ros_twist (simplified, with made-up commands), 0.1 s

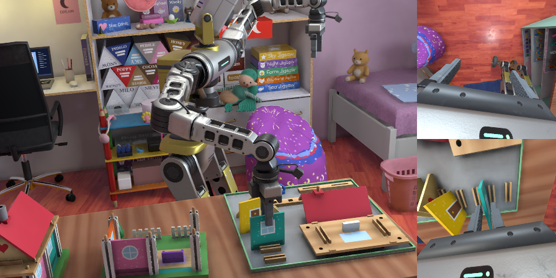R 411 -521 898, 0 0 -100, 57 -82 0, 20. L 363 420 1151, 0 0 -100, 0 -100 0, 110. Base. Camera 751 -1679 1608, -37 86 -36, 93 37 -6

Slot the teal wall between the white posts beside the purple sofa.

right_twist: {linear: {x: 0.000, y: 0.004, z: -0.001}, angular: {x: 0.00, y: 0.00, z: 0.00}}
right_gripper: {position: 0.000}
left_twist: {linear: {x: 0.000, y: 0.000, z: 0.000}, angular: {x: 0.00, y: 0.00, z: 0.00}}
left_gripper: {position: 0.110}
cmd_vel: {linear: {x: 0.000, y: 0.000}, angular: {z: 0.00}}
